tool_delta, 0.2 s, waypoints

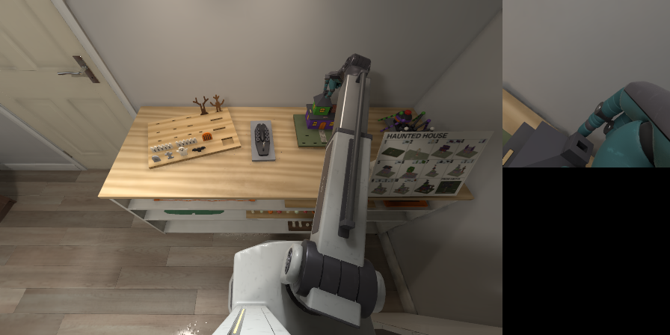R 370 574 802, 1 100 5, 1 -5 100, 14, tips 22 22 122, 21 74 123, 5 29 74, -8 26 70, -17 29 63. Base. Head 0 57. Camera 800, 0 84 54, 100 0 0

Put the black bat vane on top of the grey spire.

R500500500500500500499t499501500i500500500m500500500r500500498l501501501 B500500500
